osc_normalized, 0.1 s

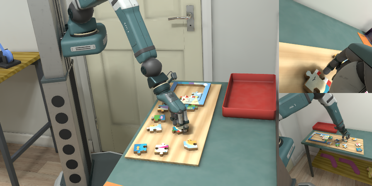R 426 -531 31, 8 3 -100, 45 -89 1, 31, tips 15 15 124, 15 78 125, 7 43 74. Camera 304 -1659 699, -1 91 -42, 99 -4 -10

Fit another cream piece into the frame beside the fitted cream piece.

[0.000, 0.000, 0.000, 0.000, 0.000, 0.000, 0.47, 0.000, 0.007, 0.000, 0.000, -0.007, 0.000, 0.000, 0.000, 0.000]
